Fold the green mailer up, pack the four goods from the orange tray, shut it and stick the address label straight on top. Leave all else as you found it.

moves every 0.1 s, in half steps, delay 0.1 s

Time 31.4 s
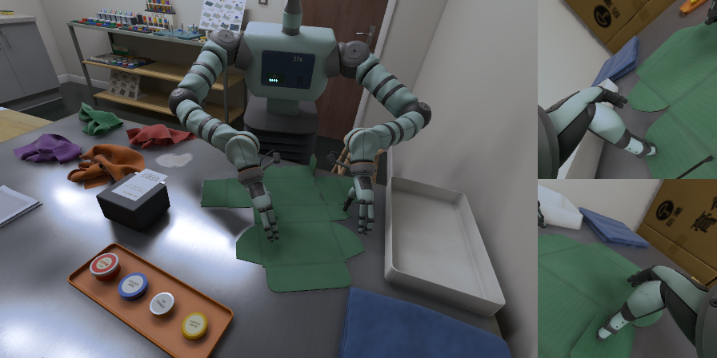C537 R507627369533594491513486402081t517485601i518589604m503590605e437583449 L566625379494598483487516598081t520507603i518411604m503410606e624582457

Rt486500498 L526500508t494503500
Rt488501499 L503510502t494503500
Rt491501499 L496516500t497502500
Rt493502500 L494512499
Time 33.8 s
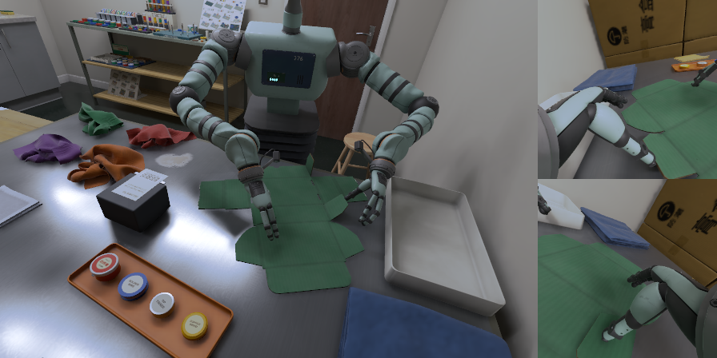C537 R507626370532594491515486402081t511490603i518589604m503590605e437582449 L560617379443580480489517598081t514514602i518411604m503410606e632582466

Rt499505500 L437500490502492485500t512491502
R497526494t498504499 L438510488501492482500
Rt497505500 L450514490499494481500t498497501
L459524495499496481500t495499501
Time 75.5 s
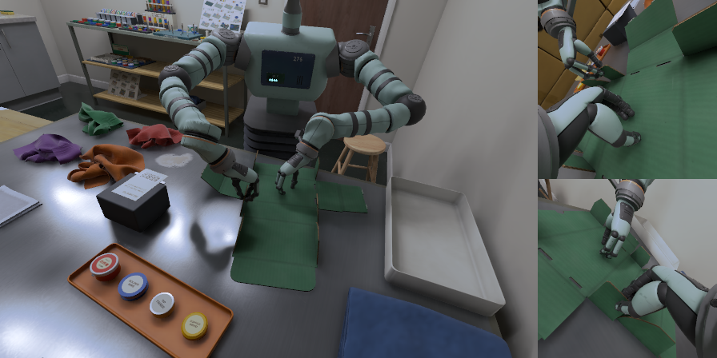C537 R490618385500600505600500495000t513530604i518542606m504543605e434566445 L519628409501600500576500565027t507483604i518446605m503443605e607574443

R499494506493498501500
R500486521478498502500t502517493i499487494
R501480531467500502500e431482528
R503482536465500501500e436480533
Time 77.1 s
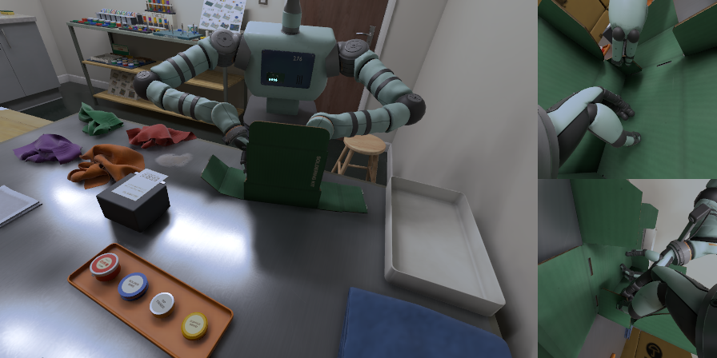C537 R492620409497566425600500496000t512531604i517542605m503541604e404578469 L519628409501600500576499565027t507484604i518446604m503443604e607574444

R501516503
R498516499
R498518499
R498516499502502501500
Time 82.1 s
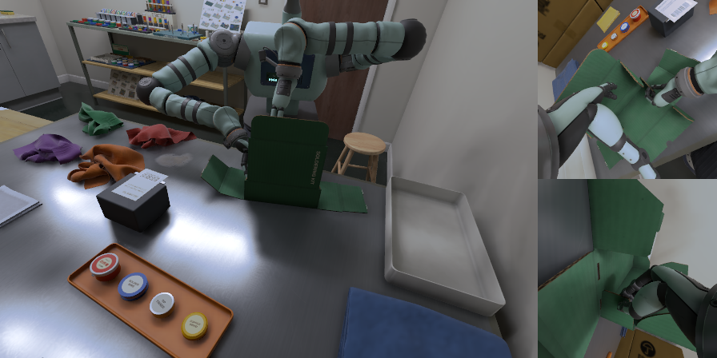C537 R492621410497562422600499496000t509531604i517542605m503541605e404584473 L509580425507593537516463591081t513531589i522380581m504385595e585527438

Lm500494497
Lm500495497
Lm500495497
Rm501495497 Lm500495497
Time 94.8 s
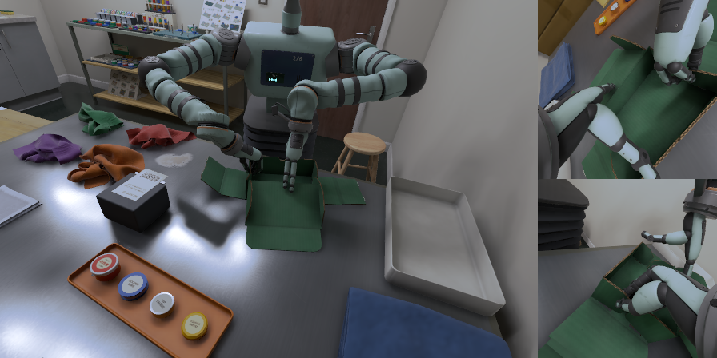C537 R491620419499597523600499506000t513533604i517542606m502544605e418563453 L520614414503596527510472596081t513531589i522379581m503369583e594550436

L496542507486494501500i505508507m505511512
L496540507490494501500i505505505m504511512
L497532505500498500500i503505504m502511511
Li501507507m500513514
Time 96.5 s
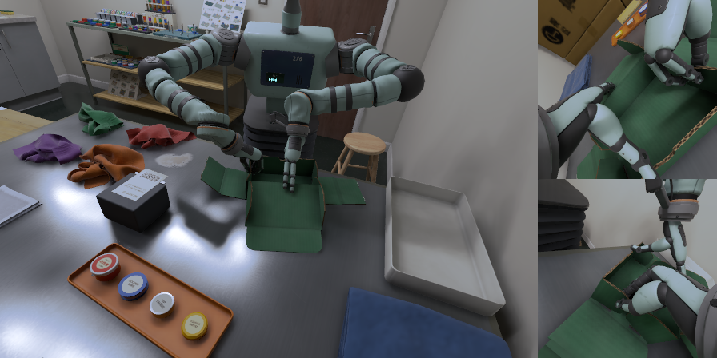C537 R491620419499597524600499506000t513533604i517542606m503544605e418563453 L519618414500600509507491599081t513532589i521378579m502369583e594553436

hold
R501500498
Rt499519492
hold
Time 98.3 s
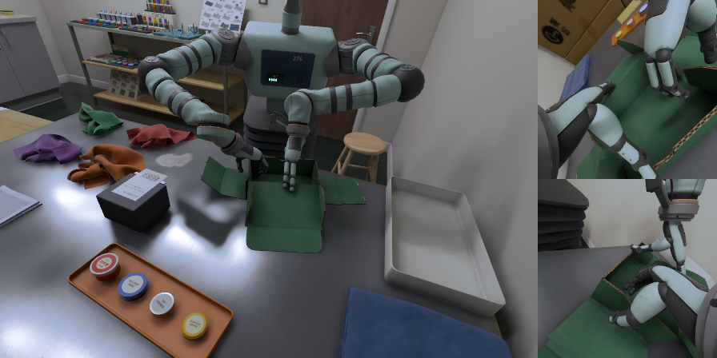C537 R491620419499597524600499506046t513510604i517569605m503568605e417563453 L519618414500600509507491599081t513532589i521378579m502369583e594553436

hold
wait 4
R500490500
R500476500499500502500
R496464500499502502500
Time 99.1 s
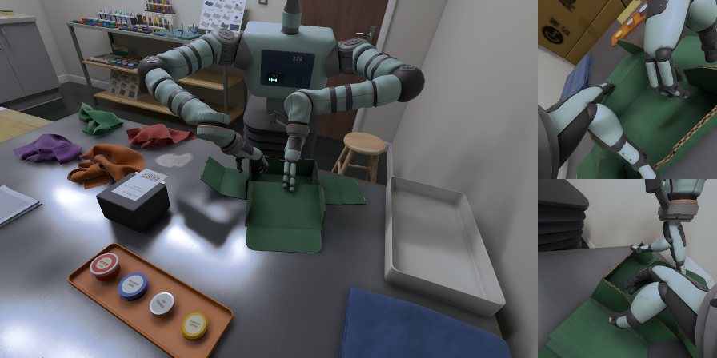C537 R491619419499597523600499506048t513509604i517569605m503569605e417562453 L519618414500600509507491599081t513532589i521378579m502369583e594553436

R488456500500506500500
R474454501498514499500
R454460504497526501500
R441466506497532501500
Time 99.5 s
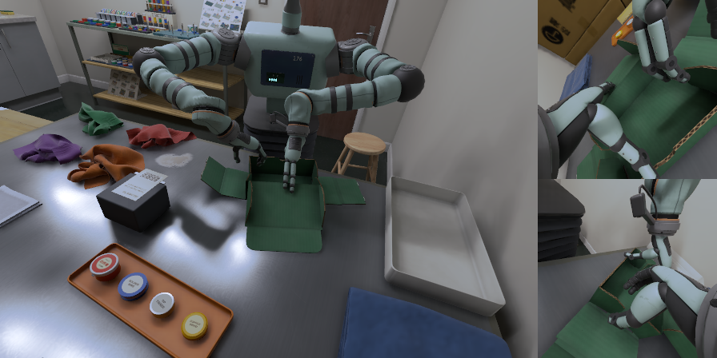C537 R487610419501598522600500497048t513509604i517569605m503569605e410555458 L519618414500600509507491599081t513532589i521378579m502369583e594553436

R439470507497534501500
R439474507497534501500
R440476505497534501500e457466556
R442482504500534500500
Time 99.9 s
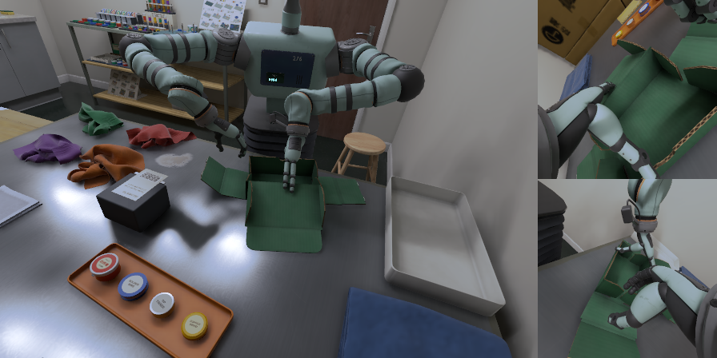C537 R473603420506598518596500471048t513509604i517569605m503569605e398548471 L519618414500600509507491599081t513532589i521378579m502369583e594553436

R448490503501534498500
R451500502502534497500
R452506500505534496500
R455510498506532494500
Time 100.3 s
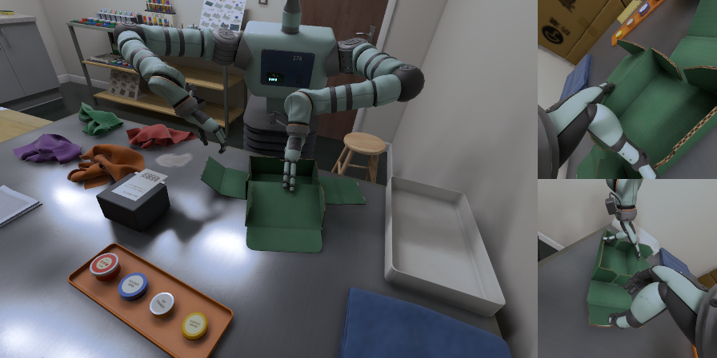C537 R461602421513598516585498447048t513509604i517569605m503569605e392545482 L519618414500600509507491599081t513532589i521378579m502369583e594553436

R455512498504532493500
R455514498504534493500
R457514499506534494500
R466524499506534494500
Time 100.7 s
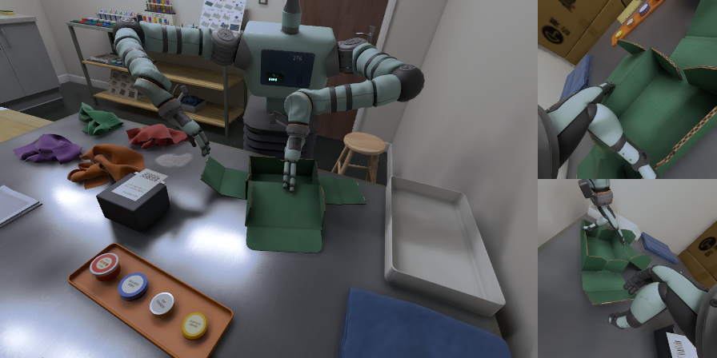C537 R451605420522596516568496427048t513509604i517569605m503569605e388544490 L519618414500600509507491599081t513532589i521378579m502369583e594553436

R477540501504532493500
R491558500504530493500
R509578500505528496500
R517566503502520497500e506518478
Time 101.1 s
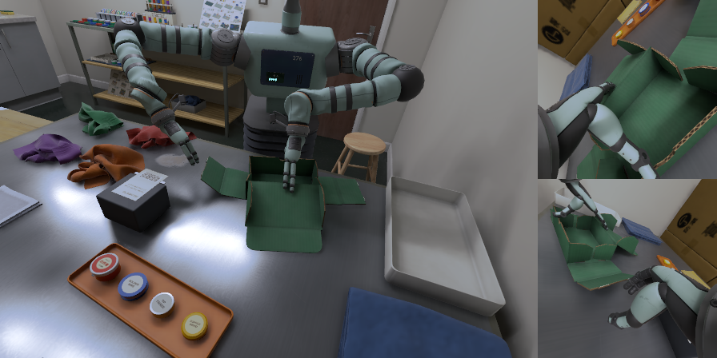C537 R447616420531594513548496412048t513509604i517569605m503569605e388547491 L519618414500600509507491599081t513532589i521378579m502369583e594553436

R511530501
hold
hold
hold
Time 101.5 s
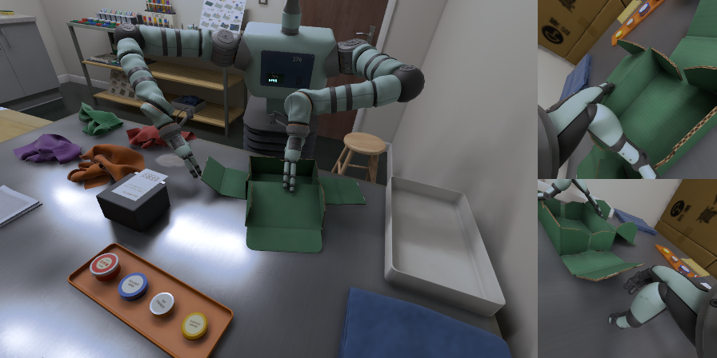C537 R449623421533594511542496409048t513509604i517569605m503569605e388548489 L519618414500600509507491599081t513532589i521378579m502369583e594553436

hold
R504498500
hold
hold
R503498499
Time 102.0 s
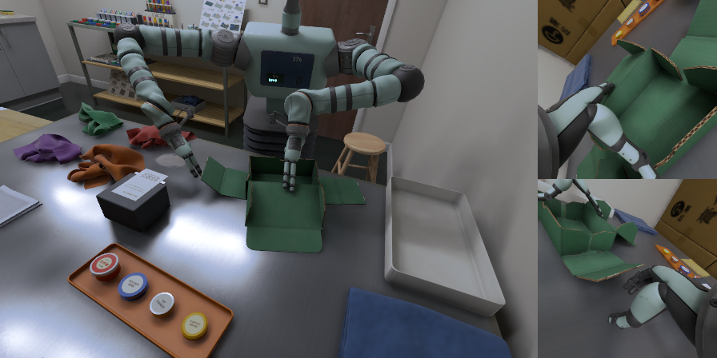C537 R449623421533594511542496410048t513509604i517569605m503569605e388548489 L519618414500600509507491599081t513532589i521378579m502369583e594553436

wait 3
L502518508517500498500
L502516508
hold
Li503503505m504505506
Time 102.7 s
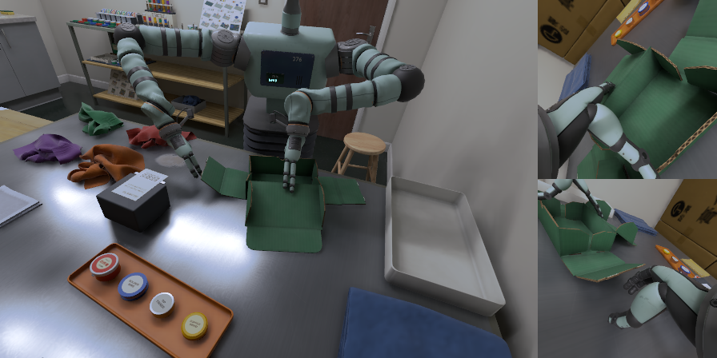C537 R449623421533594511542496410048t513509604i517569605m503569605e388548489 L519618414500599511507489599081t513532589i521378579m502369582e594553436

Li504505506m505507507
L502516508i506508509m506508508
L501512507514500499500i506511512m506512513
L500514509i506508510m505514515
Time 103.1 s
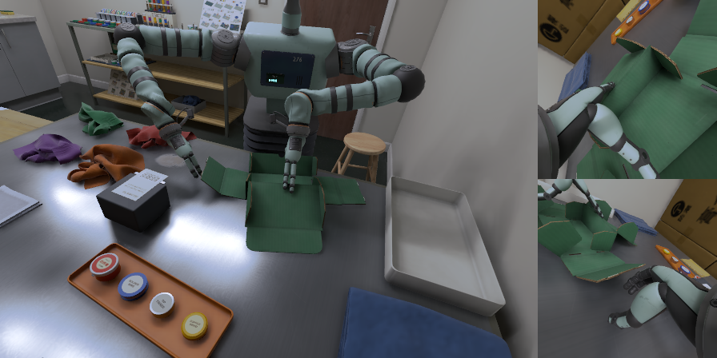C537 R449623420532594511542496410048t513509604i517569605m503569605e388548489 L520618414500599511506489599081t513532589i524377578m505367580e594553436

Li505506507m503513514
L500498500500500500500i503503503m500512513
Li502501501m498512513
Li498496495m494510511
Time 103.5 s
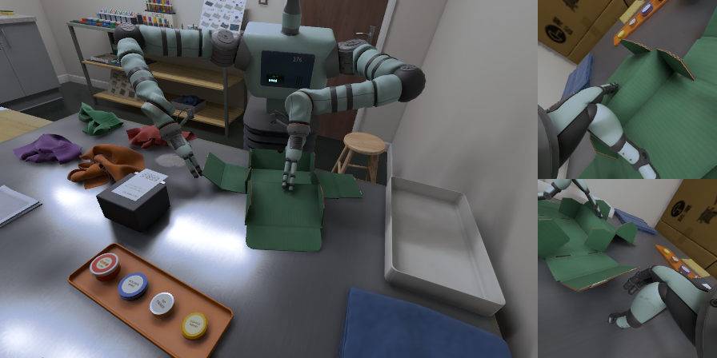C537 R449623420533594511542496410048t513509604i517569605m503569605e388548489 L520618414499600508506492600081t513532589i527381583m507376590e594553436

Li496496495m495498499
Li496498498m495491491
Lm498493492
R503496504 L502502505507502499500m501494493
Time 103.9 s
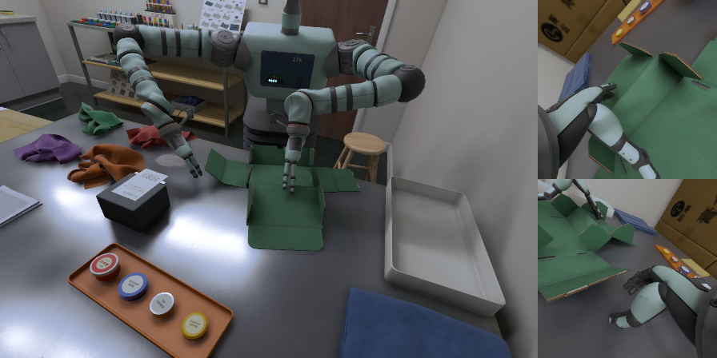C537 R449623420533594511542496410048t513509604i517569605m503569605e388548489 L520618414500599511506489599081t513532589i523378580m500373588e594553436

R504496505 L500510512514502499500i500501500m503496495
L500510512513502498500
Li500501501m503495492
L503500504m504495492
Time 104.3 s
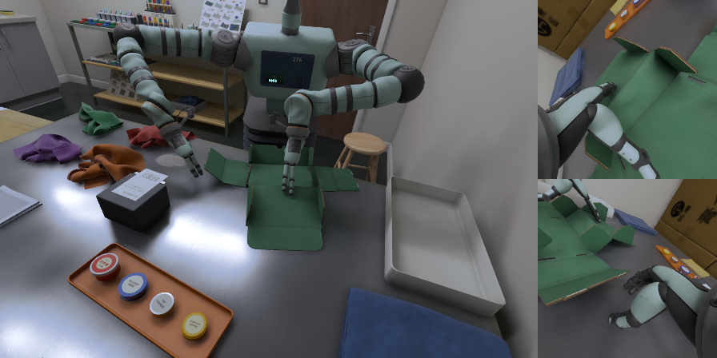C537 R449622421533594511542496409048t513509604i517569605m503569605e388547490 L520620415501598518507482598081t513532589i523379581m503369584e594553436

Lm505495492
Lm503495492
Lm499499499
Li500501501m497502503
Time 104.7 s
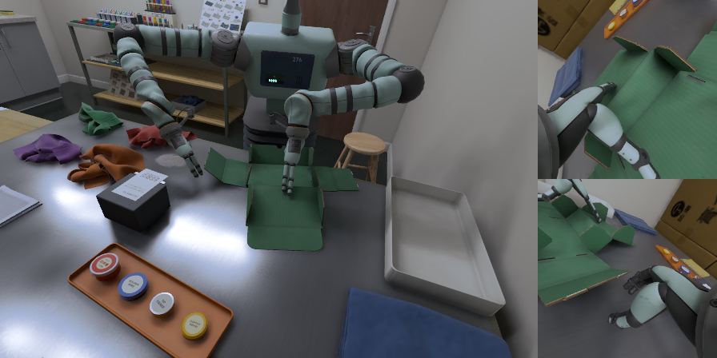C537 R449623421533594511542496409048t513509604i517569605m503569605e388547490 L520620416501598518507482598081t513532589i523379581m507366579e594553436

R503498504 L503498502m497504505
Lm499504505
Li500501501m499503504
L503498504m499504505
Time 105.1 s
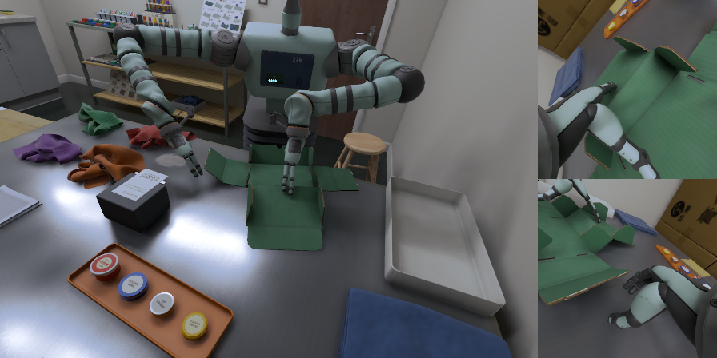C537 R449623421533594511542496410048t513509604i517569605m503569605e388547490 L520620415501598518507482598081t513532589i523380582m504369583e594553436

Li499501500m499506507
R503484504 L503488504i499500499m500505505
R503444502 L502452501i500499499m500503503
R511414504500504504500 L509422505500500500500m501501500
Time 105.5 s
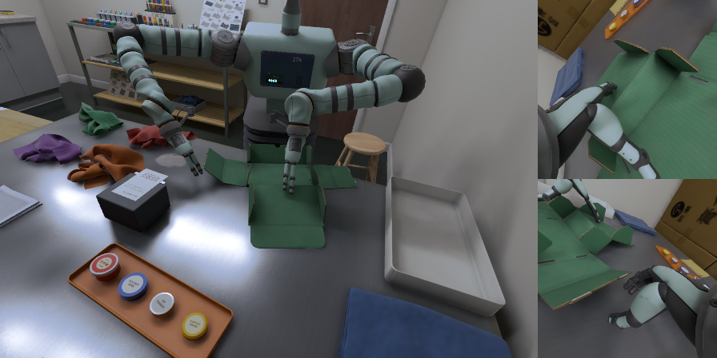C537 R449617421533594511542496409048t513509604i517569605m503569605e388545491 L520615415501598518507482598081t513532589i522380581m503374589e594550436

R534418512500512512500 L529422514496498500500m501498498
R555434517499520518500 L551436524493496501500m500498497
R566450517497526521500 L570454530491494500500m500498498
R570460514497528521500 L580466533488494500500
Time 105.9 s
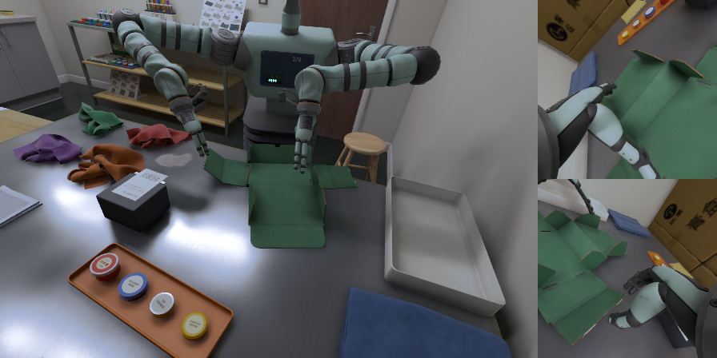C537 R457604423523597508533499405048t513509604i517569605m503569605e389539492 L527602419501599514505486599081t513532589i522379581m504372587e601541439

R570464514497528521500 L582470534488494500500
R569464516498530524500 L581472536489492499500
R568464518498530524500e566474399 L582472537489492499500
R558470514497524521500 L574474532489494499500
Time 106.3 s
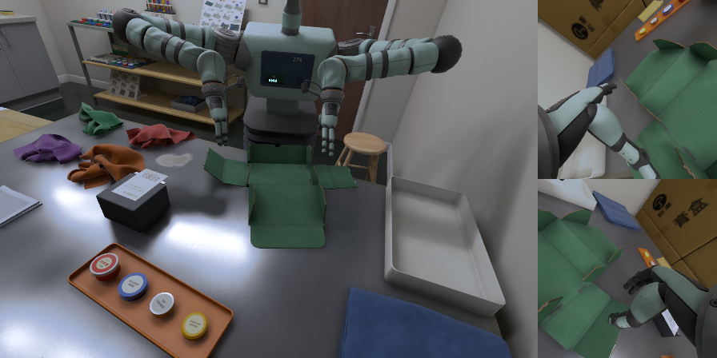C537 R474596427505600501508501400048t513509604i517569605m503569605e400535472 L547595427500600503499497600081t513532589i522379581m504372586e621534451

R534482510498514512500 L541486521
L511496509
R496498500
hold
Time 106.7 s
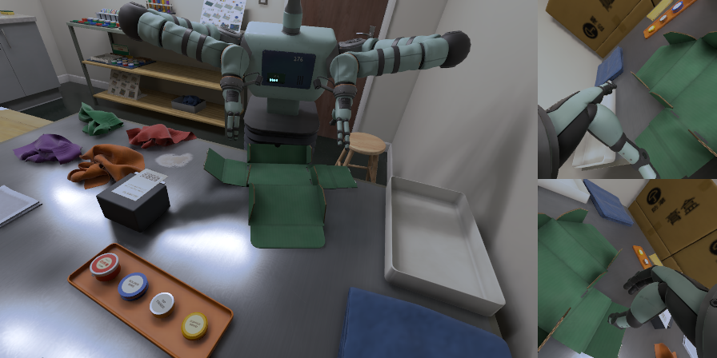C537 R478594428500600500502500400048t513509604i517569605m503569605e406532466 L553594430500600501498499600081t513532589i522379581m504372586e625533456

hold
hold
Lt500499501i500502503
Lt500495506i498510511m500507507
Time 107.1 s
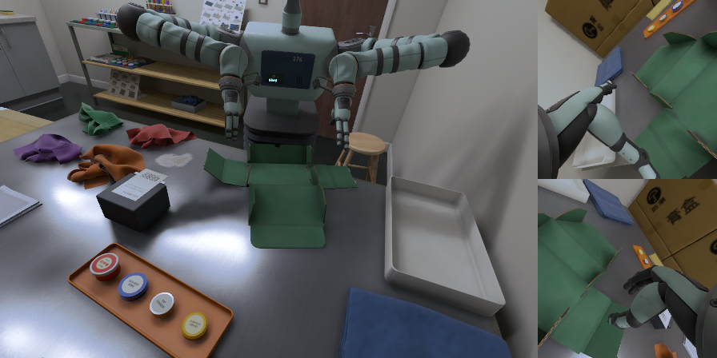C537 R478593428500600500502500400048t513509604i517569605m503569605e406532466 L553594430500600501498499600081t513532589i522380582m504372586e625533456

Lt501488510i497517516m500517514
Lt502483512i496524518m500530517
Lt501484509i497523514m500531513
Lt499489505m500520506
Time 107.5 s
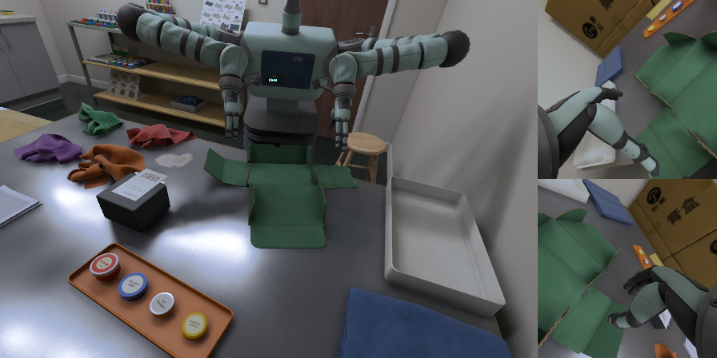C537 R478594428500600500502500400048t513509604i517569605m503569605e406532466 L553594430500600501498499600081t514517601i519402601m504399603e625533456

Lm500511502
hold
hold
Re497514498
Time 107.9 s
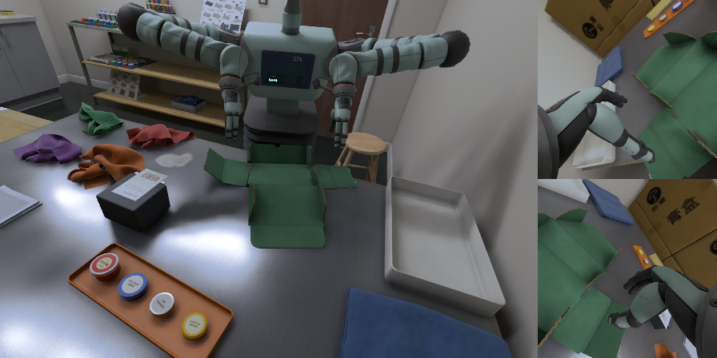C537 R478594428500600500502500400048t513509604i517569605m503569605e406532466 L553594430500600501498499600081t513511603i518410604m504410605e625533456

Re494538494
Re492550493
Re491550495
Re495540497
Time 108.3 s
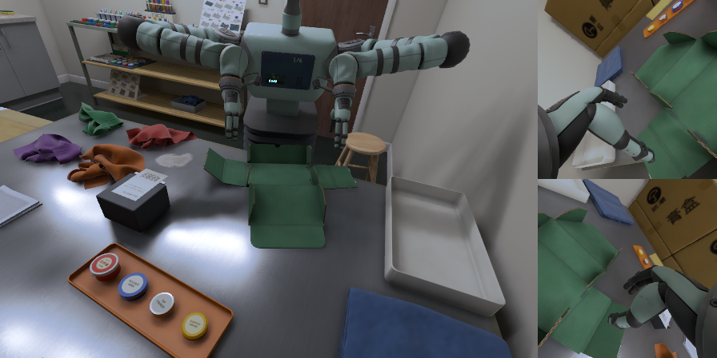C537 R478593427500600500502500400048t513509604i517569605m503569605e404539465 L553594429500600501498499600081t513511603i518411604m504410605e625533455

hold
hold
hold
hold
hold
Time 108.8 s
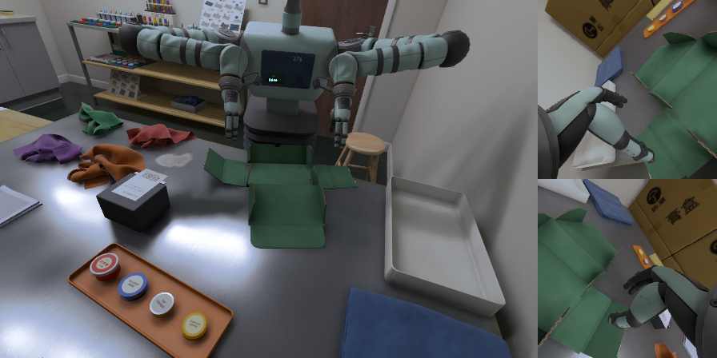C537 R478594428500600500502500400048t513509604i517569605m503569605e404544465 L553594430500600501498499600081t513511603i518411604m504410605e625533456

Rt500504500i500496500m500496500 L478504502499514502500
Ri500498500m500499500 L455512502497528501500
Rt500511499i500494499m500497499 L449514501498534499500
Rt500501500i500499500m500499500 L449512501499534502500
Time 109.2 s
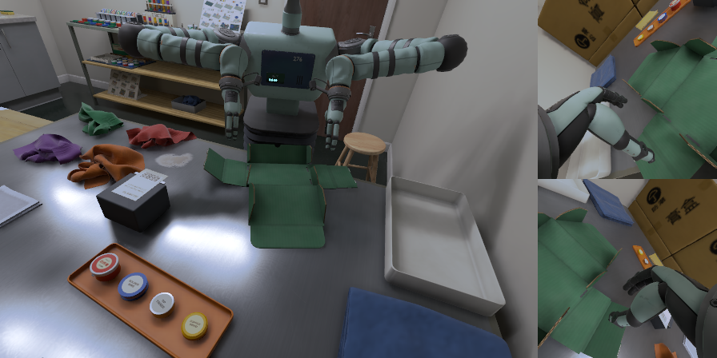C537 R478594428500600500502500400041t513513604i517567605m503567605e404544465 L545596429501600500515500599081t513511603i518411604m504410605e622536451

Rt500507500i500495500m500496500 L448514503499534502500
Rt500497500i500500501m500499500 L450514504497534501500
Rt500498500 L450514504497534501500
L451516502499534502500
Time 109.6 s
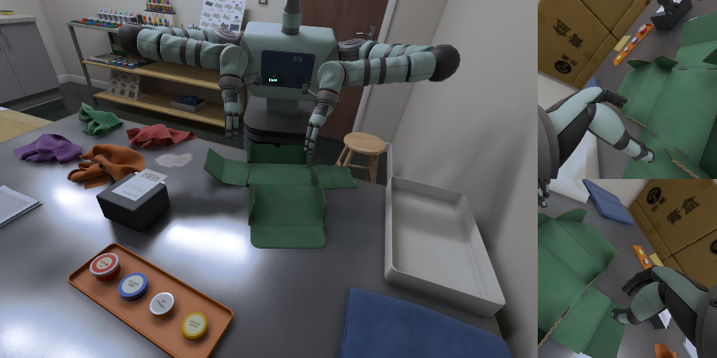C537 R478594428500600500502500400037t513515604i517564606m503565605e404544465 L533600429500600499541501591081t513511603i518411604m504410605e616542446

L451526502499534502500
L451542502499532502500
L455560502499528502500
L464576503499522502500
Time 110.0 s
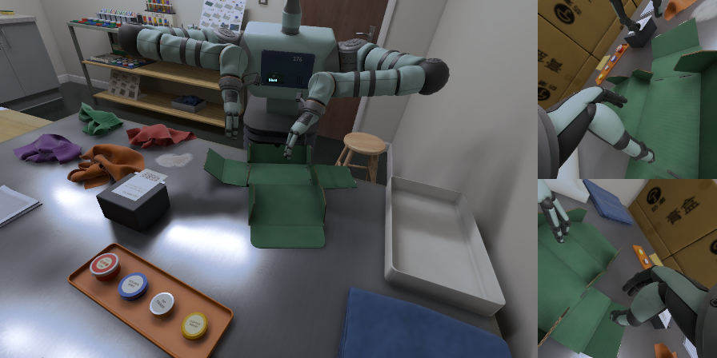C537 R478594428500600500502500400039t513514604i517565606m503566605e404544465 L522610429500600499562501579081t513511603i518411604m504410605e610552442

L480586503499512502500
L494586503500504500500
L498560503
R500498500500498500500 L501530503
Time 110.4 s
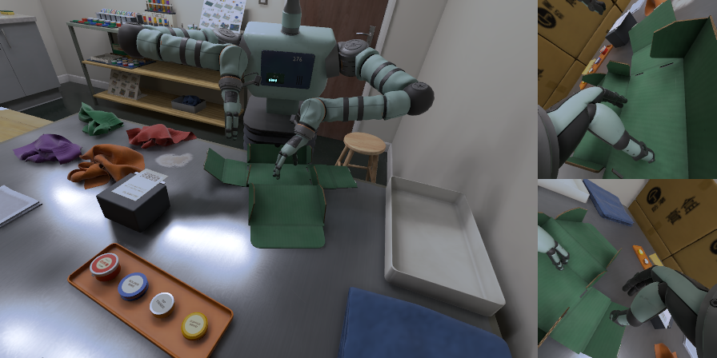C537 R478594428500600500502500400039t513514604i517565606m503566605e404544465 L519627429500600499566501575081t513511603i518411604m504410605e608566442

R494498485500488496500 L501516503
R490500469499476493500 L501514503
R487502463498472492500
R486504460499470490500 L502510501503500499500m500501501
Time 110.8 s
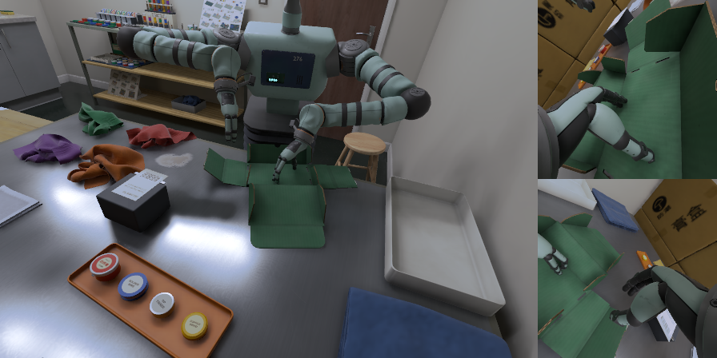C537 R476594422504600501517500401039t513514604i517565606m503566605e399547469 L519629430499600498566503575081t512511603i518411604m503409604e608569443

R487502458500470491500 L500510496
R487500458500470491500 L500510491503502499500
R489502459499470490500 L498510483503504499500t500498501m500500502
R487502458498472492500 L497510473504506497500
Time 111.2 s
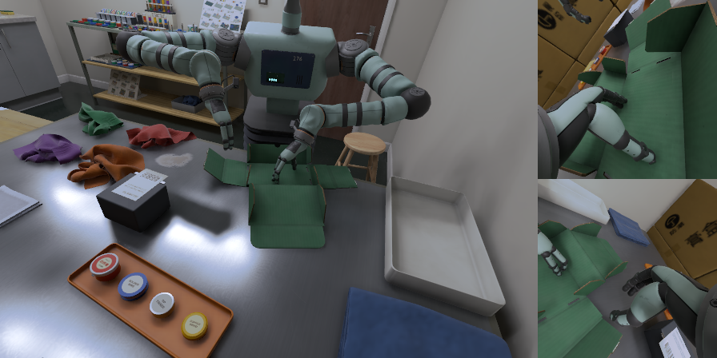C537 R473595413511599503539498408039t513514604i517565606m503566605e397550473 L519629428498600497568504574081t514513602i518411604m504413605e608568443

R487502458499472493500 L496510466504506497500t499496501m499497502
R487502458500470491500 L497512461504506497500m499495501
R487504458499470490500 L497512460504508497500t499496501m498494501
R487502458498472492500 L497512461505506496500t499496501m498494501e485486489
